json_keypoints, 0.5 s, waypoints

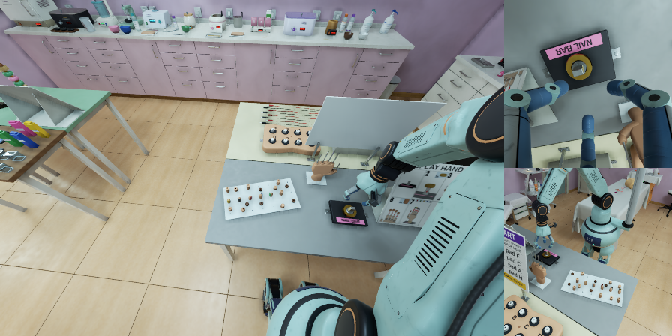R 394 -186 137, -1 0 -100, 73 68 -1, 56, tips 0 -37 146, 31 18 146, -31 18 146. Base. Camera 45 216 763, 59 5 -81, 9 -100 0
{"arm": {"points": [395.2, -185.4, 257.3, 366.1, -211.6, 137.6, 422.2, -159.7, 137.0], "thumb": [0.0, -36.9, 145.8], "index": [30.8, 17.9, 146.1], "middle": [-31.3, 18.2, 145.8]}, "base": [0.0, 0.0, 0.000]}

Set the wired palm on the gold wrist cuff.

{"arm": {"points": [445.8, -146.9, 307.8, 417.6, -146.8, 188.1, 471.9, -146.4, 187.6], "thumb": [0.0, -24.7, 144.5], "index": [17.6, 10.2, 142.8], "middle": [-18.0, 10.9, 143.6]}, "base": [0.0, 0.1, 0.000]}
